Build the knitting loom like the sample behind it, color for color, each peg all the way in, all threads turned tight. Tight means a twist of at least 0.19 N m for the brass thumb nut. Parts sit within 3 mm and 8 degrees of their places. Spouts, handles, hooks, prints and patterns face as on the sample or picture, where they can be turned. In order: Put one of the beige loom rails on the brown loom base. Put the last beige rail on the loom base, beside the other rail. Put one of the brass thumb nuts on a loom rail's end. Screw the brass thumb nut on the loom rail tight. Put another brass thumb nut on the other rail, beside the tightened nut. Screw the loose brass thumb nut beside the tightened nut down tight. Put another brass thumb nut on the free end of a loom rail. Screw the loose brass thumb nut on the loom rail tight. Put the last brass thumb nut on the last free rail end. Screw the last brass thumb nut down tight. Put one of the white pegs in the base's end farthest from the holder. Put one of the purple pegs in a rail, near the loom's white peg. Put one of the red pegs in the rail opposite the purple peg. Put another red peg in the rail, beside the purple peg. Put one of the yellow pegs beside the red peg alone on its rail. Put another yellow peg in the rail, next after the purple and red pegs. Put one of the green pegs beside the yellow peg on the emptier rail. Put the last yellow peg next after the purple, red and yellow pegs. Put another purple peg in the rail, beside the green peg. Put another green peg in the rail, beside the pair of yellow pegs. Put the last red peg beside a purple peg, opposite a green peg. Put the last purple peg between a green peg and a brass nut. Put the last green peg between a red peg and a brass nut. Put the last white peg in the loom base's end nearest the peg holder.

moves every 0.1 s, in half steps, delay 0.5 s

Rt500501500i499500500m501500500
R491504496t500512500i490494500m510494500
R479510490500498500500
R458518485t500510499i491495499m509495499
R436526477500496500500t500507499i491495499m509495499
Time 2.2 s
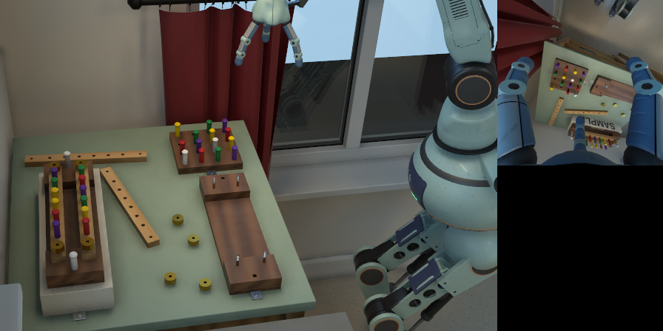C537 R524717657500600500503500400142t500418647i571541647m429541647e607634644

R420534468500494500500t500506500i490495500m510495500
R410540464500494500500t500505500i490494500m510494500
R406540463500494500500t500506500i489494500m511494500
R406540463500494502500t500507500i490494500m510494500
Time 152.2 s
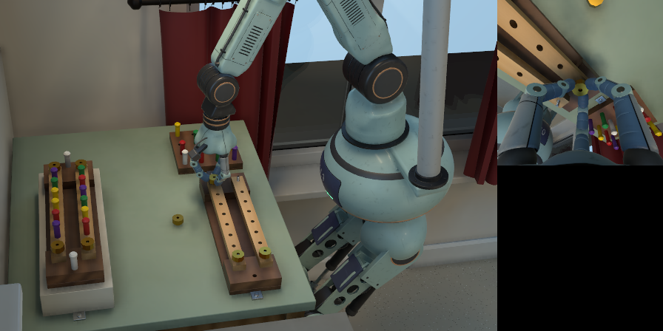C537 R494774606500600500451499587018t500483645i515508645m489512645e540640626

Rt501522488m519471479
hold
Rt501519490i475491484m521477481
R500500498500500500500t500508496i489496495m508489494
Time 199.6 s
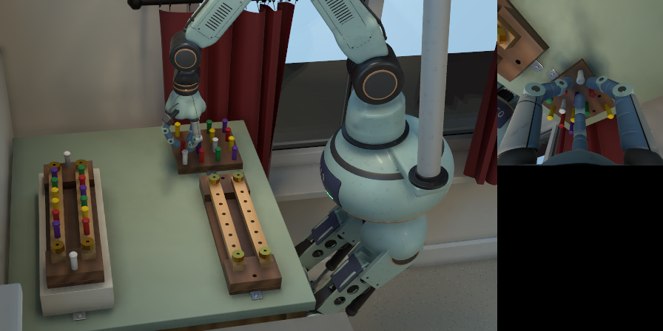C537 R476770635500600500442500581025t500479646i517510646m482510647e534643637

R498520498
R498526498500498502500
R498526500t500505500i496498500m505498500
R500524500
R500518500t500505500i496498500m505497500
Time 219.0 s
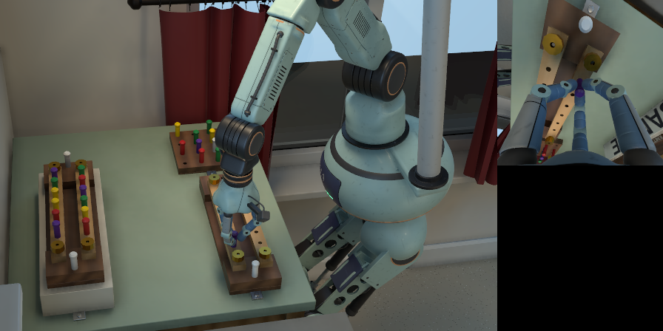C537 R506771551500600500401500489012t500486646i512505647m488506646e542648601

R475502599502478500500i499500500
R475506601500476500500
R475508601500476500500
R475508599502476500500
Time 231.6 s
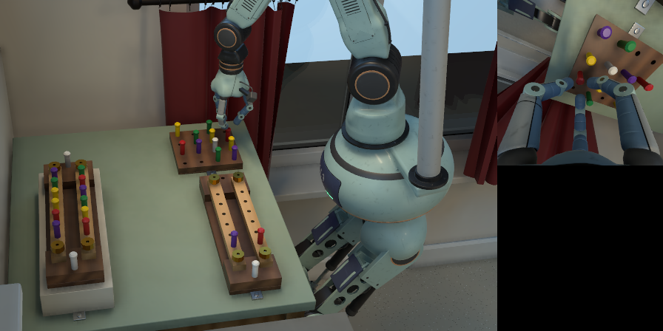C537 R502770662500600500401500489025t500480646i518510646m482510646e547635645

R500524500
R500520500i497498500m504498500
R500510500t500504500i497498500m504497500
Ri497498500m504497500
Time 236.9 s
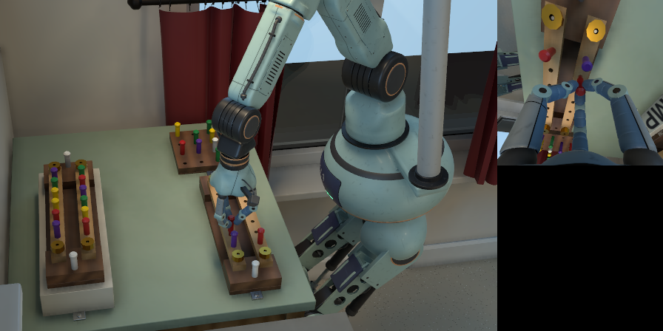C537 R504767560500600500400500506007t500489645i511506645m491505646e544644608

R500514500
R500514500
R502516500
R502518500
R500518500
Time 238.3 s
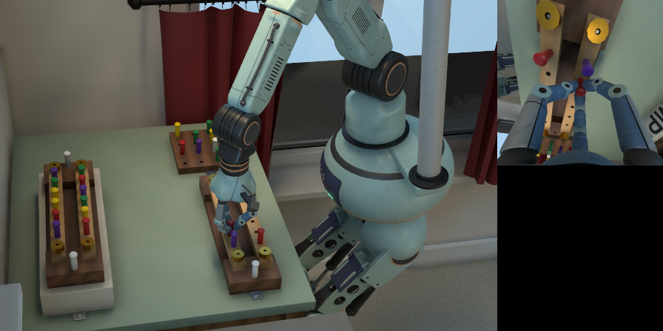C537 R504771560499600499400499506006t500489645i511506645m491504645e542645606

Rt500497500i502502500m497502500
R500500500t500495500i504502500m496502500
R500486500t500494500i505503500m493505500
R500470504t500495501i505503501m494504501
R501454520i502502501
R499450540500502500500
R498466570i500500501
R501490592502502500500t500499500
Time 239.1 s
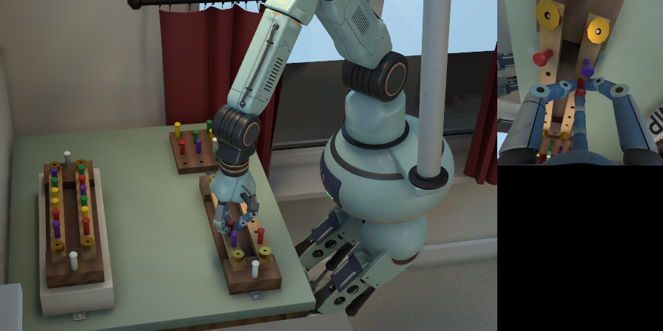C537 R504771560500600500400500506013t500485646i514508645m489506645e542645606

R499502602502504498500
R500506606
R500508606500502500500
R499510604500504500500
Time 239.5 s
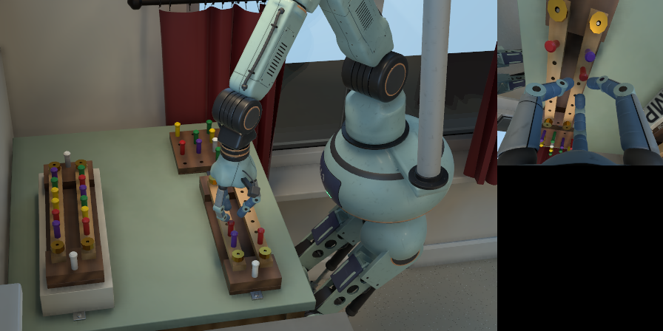C537 R504762564499600499400499507024t500480646i518510646m483510646e546641612

R500510606502504500500
R502508606
R502508606502502500500
R500508606502504500500
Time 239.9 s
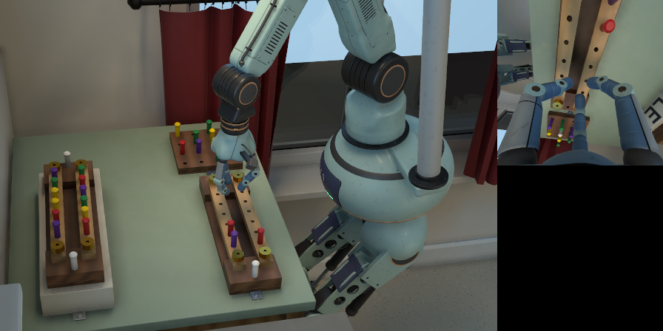C537 R504761586500600500400500509025t500479646i518510647m483510646e550636623

R499510604
R499510602502502500500
R499510602
R499510596502502500500
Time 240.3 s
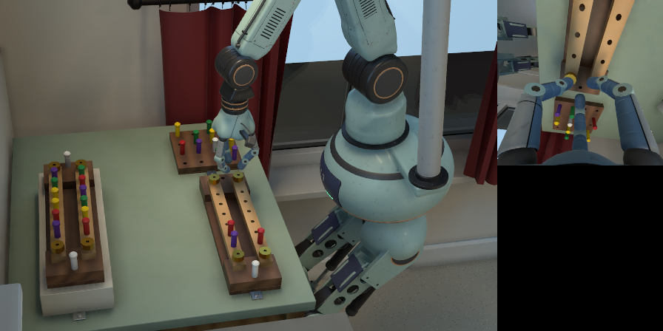C537 R504763609500600499401500511025t500479646i518510647m483510646e553633631

R499512580502504500500
R498512558
R499512536
R501512520
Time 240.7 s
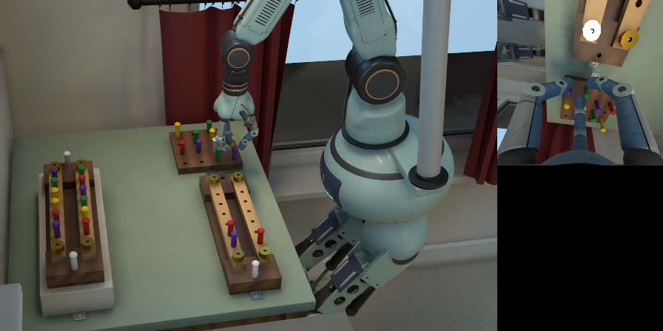C537 R505765631500600499401500513025t500479646i518510647m483510646e554632637

R500510508
R500508502
hold
hold
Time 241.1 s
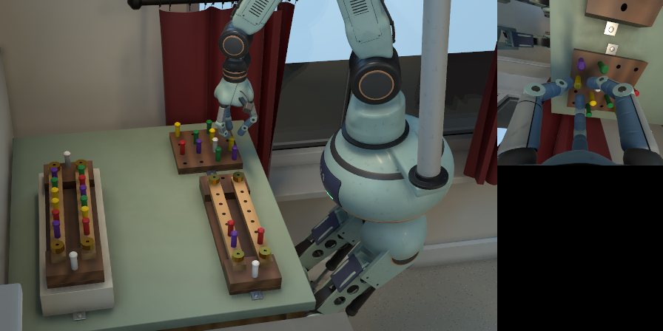C537 R505768649500600499401500515025t500479646i518510647m483510646e551633641

hold
R498510500
R498520500500500502500
R498526500
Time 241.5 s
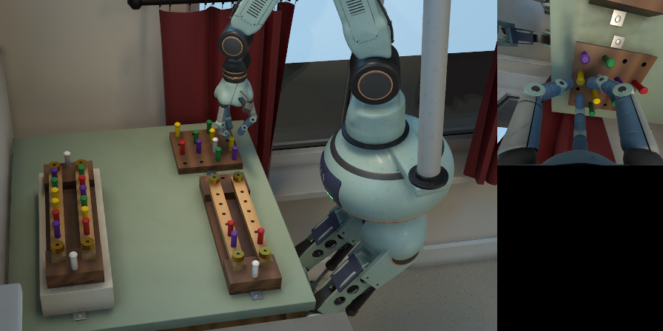C537 R505770651500600500401500515025t500479646i518510647m483510646e549634642

R498526500t500505500i496498500m504498500
R498522500
R500518500t500505500i495497500
R500510500t500505500i495497500m504498500
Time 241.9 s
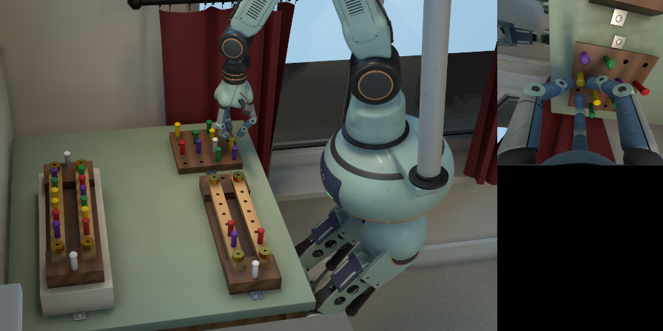C537 R504771651500600500401500515025t500479646i518510647m483510646e548634642

R500504500t500505500i495497500m504498500
Rt500505500i495497500m504498500
Rt500501500i499499499m501500500
Rt500505497i493496495m506496496
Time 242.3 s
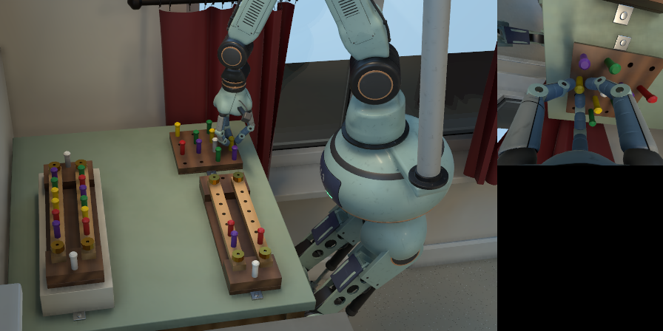C537 R504777651499600500401499515017t500484646i515509647m486508646e543637643

Rt500509494i487493491m512493492
Rt500513493i483490490m516491490
Ri485491491
R500498500
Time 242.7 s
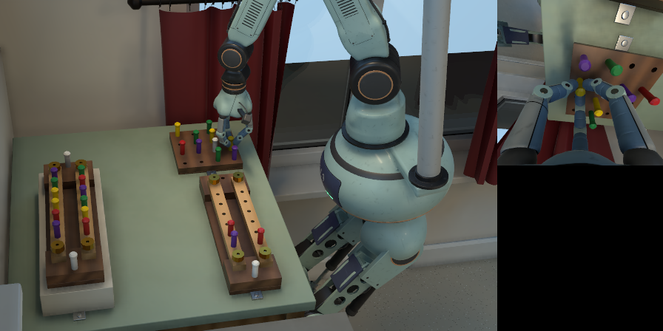C537 R504778651499600500401499515010t500488647i511506648m488507647e542637643

R500486500
R500468500t500511494
R500442496
R503426484
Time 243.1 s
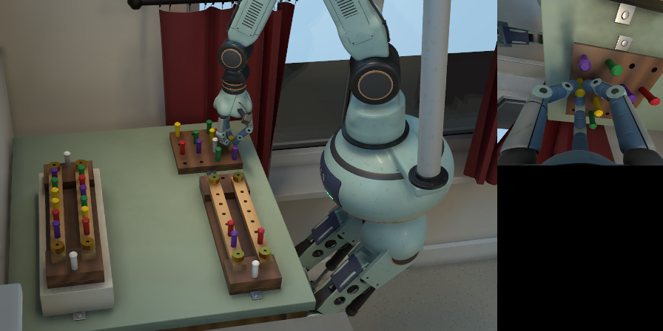C537 R504778651499600500401499515007t500489646i510506646m490506646e542637643

R508434452
R513456420500498500500
R515476399500496500500
R516490393
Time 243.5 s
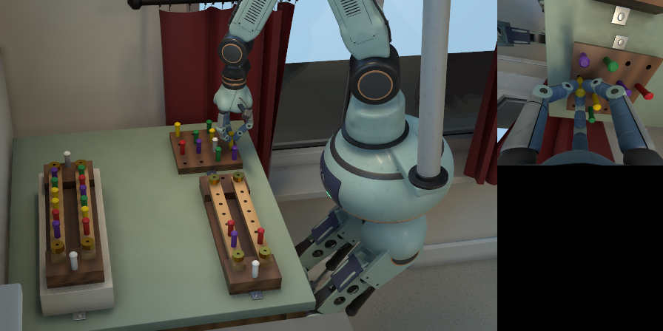C537 R504773651499600500401499515007t500489646i510506646m490506646e545636642

R518498393500498498500
R518500391498496498500
R518500389
R518500389498496500500
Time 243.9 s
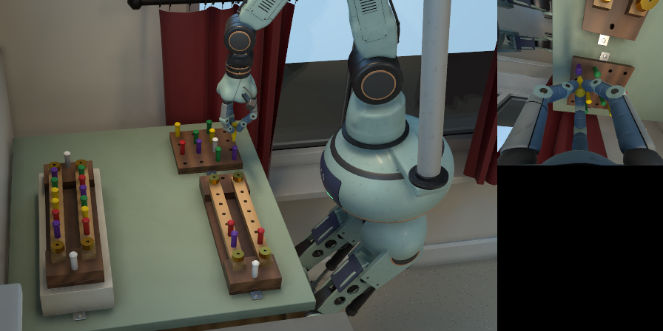C537 R506760639499600500401499514007t500489646i510505646m490506646e560630639

R516498391
R516498389498498500500
R518500389498496498500
R518500389
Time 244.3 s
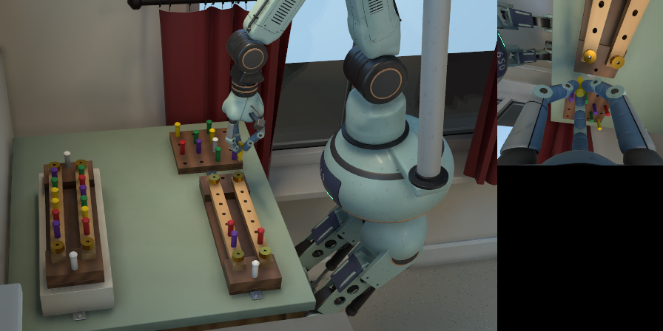C537 R510759616499600501401499512007t500489646i510505646m490506646e562630635

R518500393
R517502397498496500500
R513508416
R510512436
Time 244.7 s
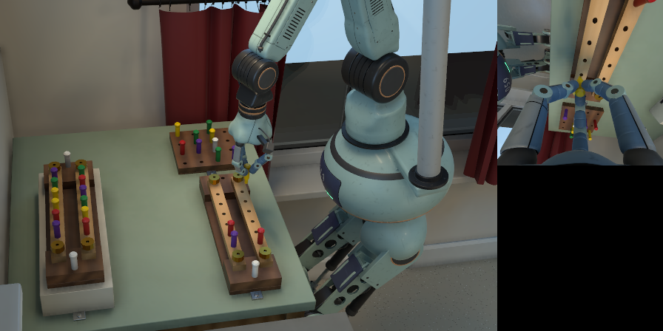C537 R514759593499600501400499510007t500489646i510505646m490506646e559631630

R507516462
R503516480
R502512492i485492491m514491491
R500506498
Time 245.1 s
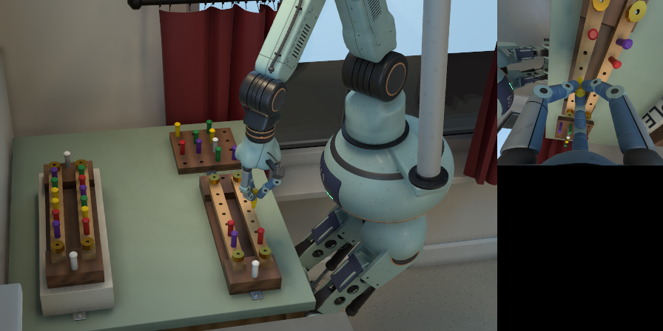C537 R517759570499600501400499507007t500489646i510505646m490506646e555634620

R500504500498498500500
hold
hold
hold
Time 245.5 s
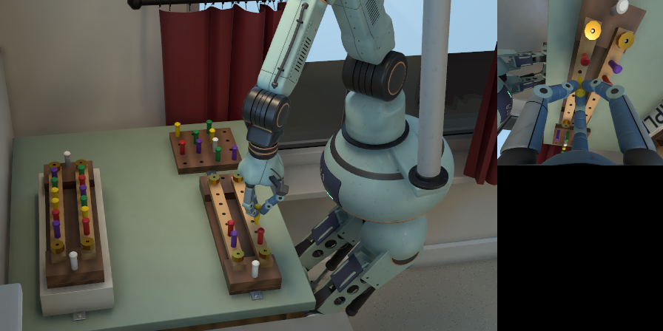C537 R518762563499600501400499507007t500489646i510505646m490506646e552637613

R500508502
R502516502
R502520500
R500516500
R500512500
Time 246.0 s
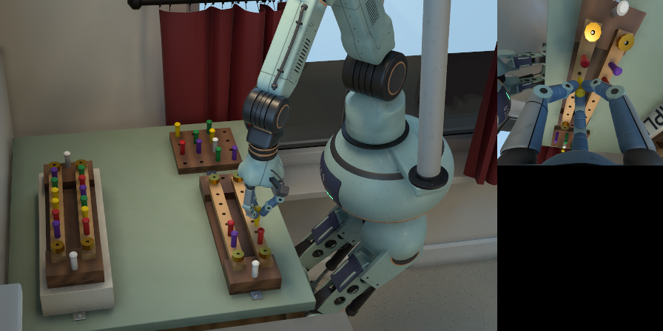C537 R518762563499600500400499506007t500489646i510506646m490506646e552638613

R500510500
R500508500
hold
hold
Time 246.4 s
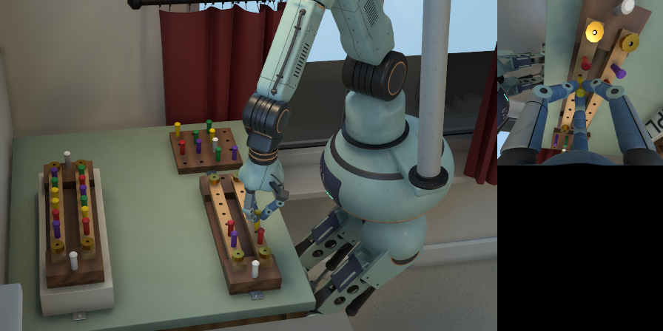C537 R519766563499600500400499506007t500489646i510506646m490506646e551639612

R500504500
R500508500
R500512500
R500514500
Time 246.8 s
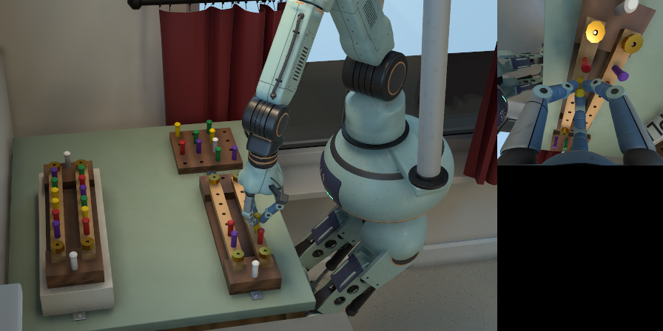C537 R518767563499600500400499506007t500489646i510506646m490506646e550639610

R500516500
R502518502
R500518502
R500518500
R500518500
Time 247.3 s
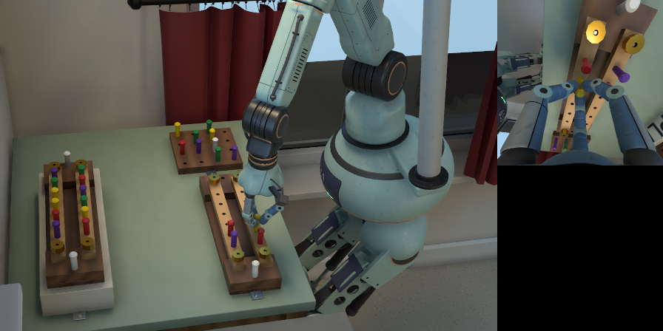C537 R518768563499600500400499506007t500489646i510506646m490506645e550640610

hold
hold
R500506500t500506497i493496496m507495496
R500502500t500500501i499500500m501500500
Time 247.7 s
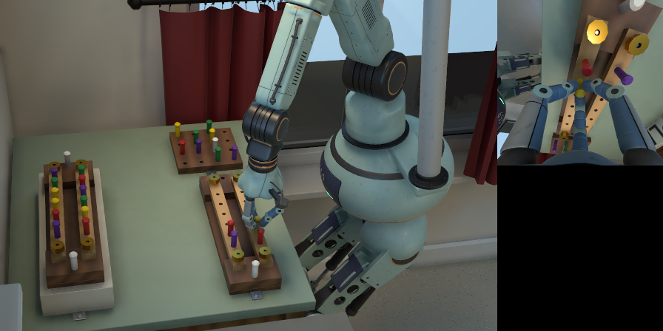C537 R519770563499600500400499506007t500489646i509506646m490506645e549641609

Rt500498500i502501500m498501500
R500500500t500496500i503502500m497502500
R500488500t500493499i506504500m494503500
R498470504t500493500i507504500m494504500
R493454516i505502501m496502501
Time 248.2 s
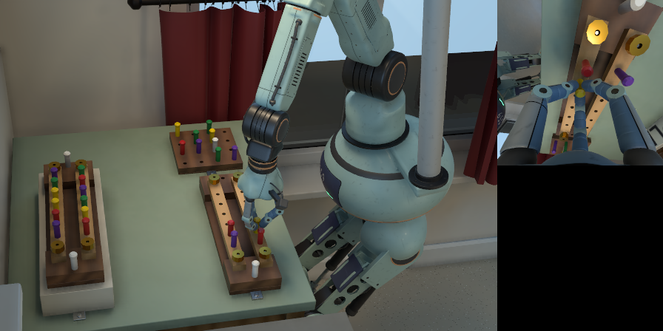C537 R519771563499600500400499506008t500489646i510506646m489506645e549641609

R483448535t500498501
R470464563m500500501
R459486585
R453502594
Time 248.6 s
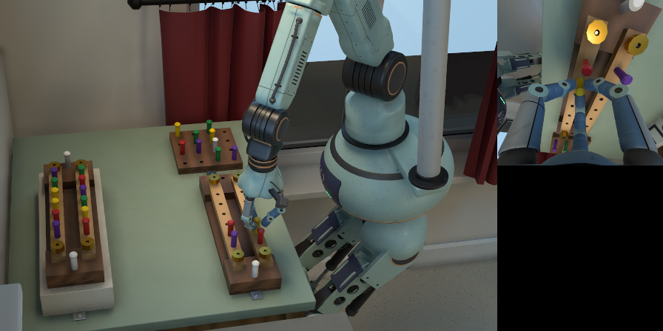C537 R519769563499600500400499506018t500483646i514509646m485508646e549640609

R453506594
R455506594502502500500
R455508596
R455508594
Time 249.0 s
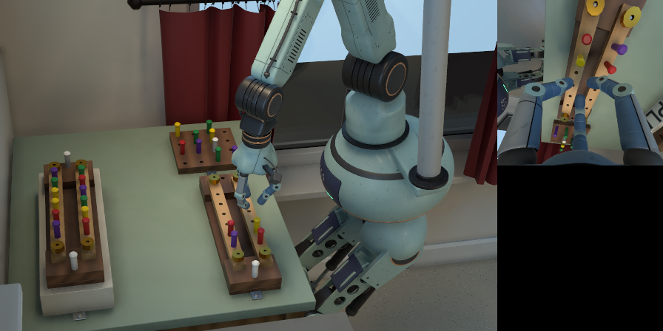C537 R514760573499600500400499506025t500479647i518510647m482510647e553636618

R453508596
R453508596
R453508596
R453506596
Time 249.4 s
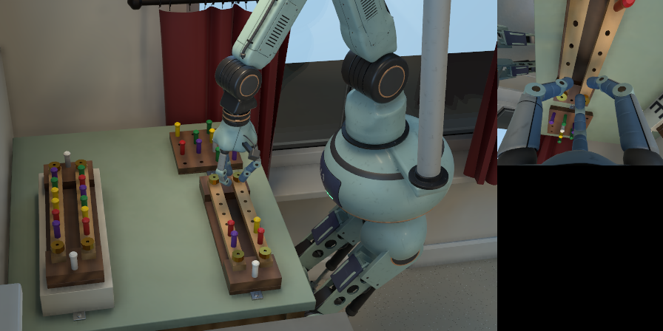C537 R504761594500600500400500507025t500479647i518510647m482510647e552634625

R453508596
R455508594
R455508596
R453506596
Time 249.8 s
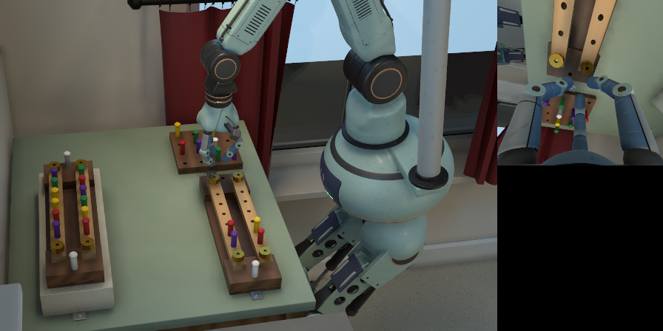C537 R494763614500600499400500507025t500479647i518510647m482510647e549635631

R453508594
R455508592
R459508585502500500500
R466510569
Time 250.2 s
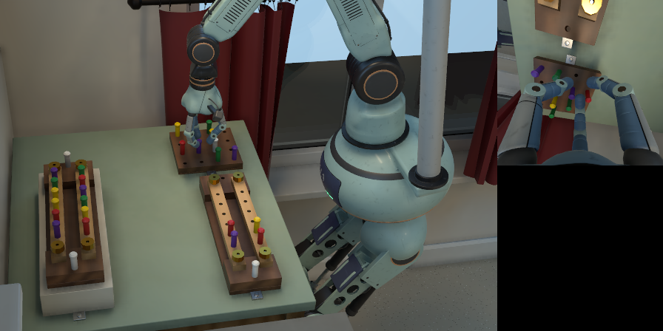C537 R484764635500600500400500507025t500479647i518510647m482510647e543637636

R476514553
R485514531
R493512516
R496508506
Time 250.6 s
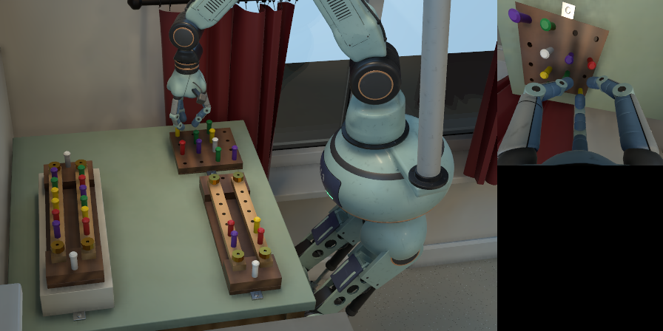C537 R475766655500600500400500507025t500479647i518510647m482510647e535641643

R498506502
hold
hold
hold
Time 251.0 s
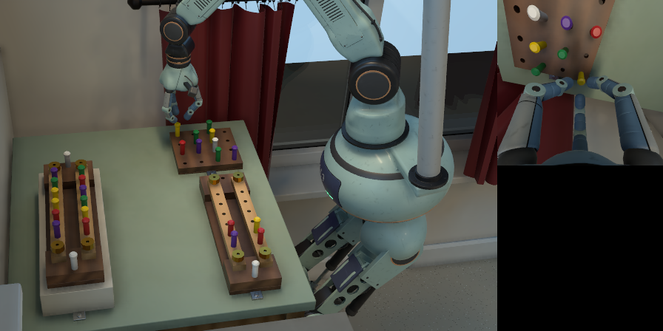C537 R470769665500600500400500507025t500479647i518510647m482510647e530645648

R500510500
R498520498498498500500
R498526498
R498526500t500505500i495498500m505498500
R500524500
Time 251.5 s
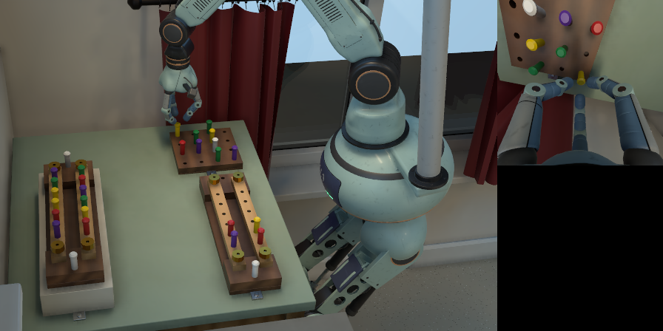C537 R469770666500600500400500507025t500479647i518510647m482510647e529646649

R500518500t500505500i495497500m505497500
R500510498t500505500i495497500m505497500
Rt500505500i495497500m505497500
Rt500505500i495497500m505497500
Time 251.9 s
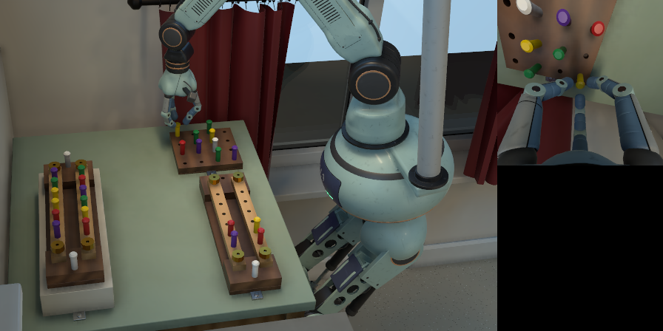C537 R469773665500600500400500506025t500479647i518510647m482510647e527648649

Rt500502499i496498498m504498498
Rt500507496i490494494m510494494
Rt500512493i484491489m515491489
Rt500513493i483490489m516490489
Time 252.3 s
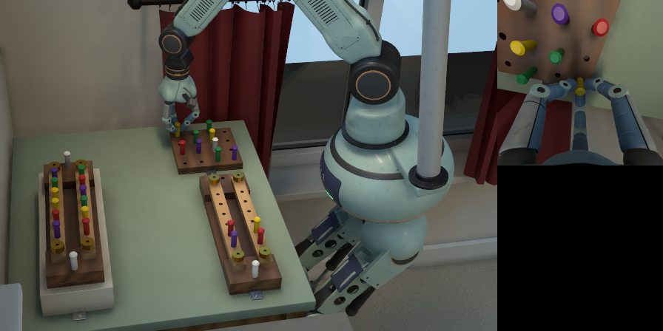C537 R469777665500600500400500506013t500486647i513507647m488507647e524650650

Ri484491489
R500498500m515491490
R500486500
R500468500
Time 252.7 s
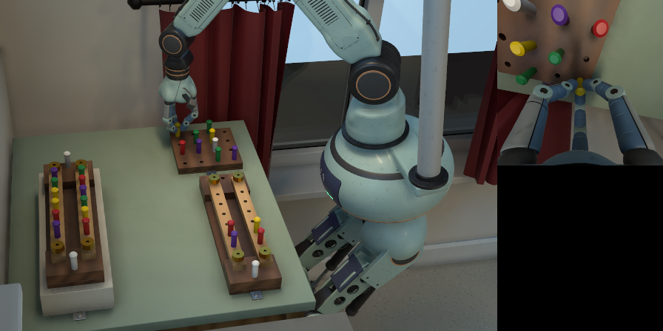C537 R469777665500600500400500506008t500488647i511506647m490506647e524650650

R504446492
R507432480
R518442449
R529462419
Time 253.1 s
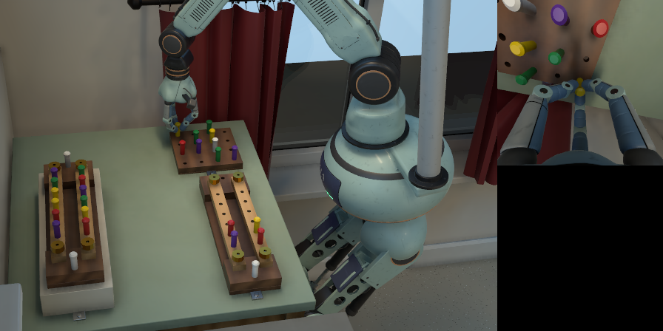C537 R469777665500600500400500506007t500488646i510506646m490505646e525650650

R535482403
R535492399
R535498399
R537498399
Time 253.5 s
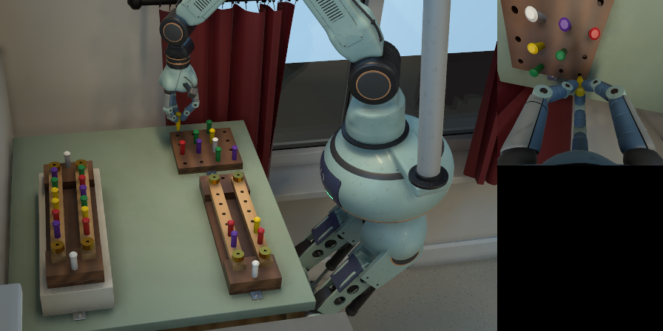C537 R470767663499600500400499506007t500488646i510506646m490505646e531645648

R537498397
R535498397
R535498401
R535496401
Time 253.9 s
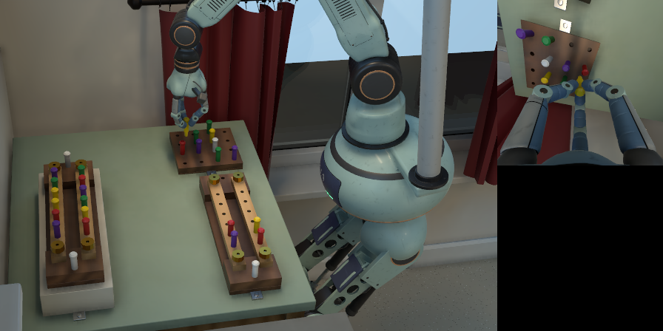C537 R477761644499600500400499506007t500488646i510506646m490505646e539639640

R537496399
R537498399
R535498399
R535498401
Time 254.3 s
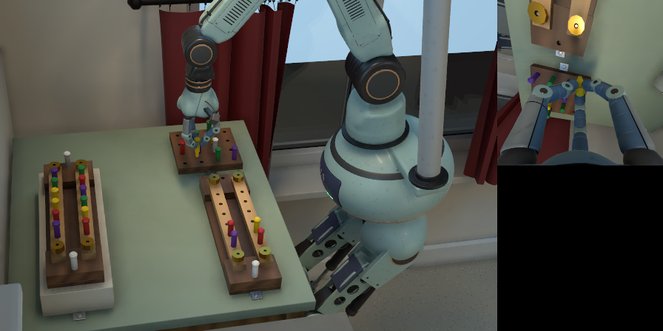C537 R484761622499600500400499506007t500488646i510506646m490505646e544637633

R533498401
R531500407
R527502423
R522502441
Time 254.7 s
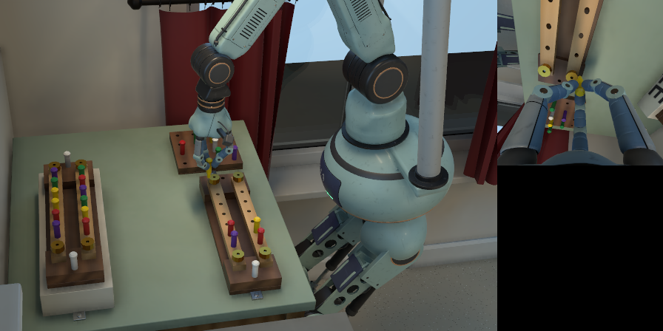C537 R492760600499600500400499506007t500488646i510506646m490505646e547636627

R513504462
R507506478
R504506490
R500506496
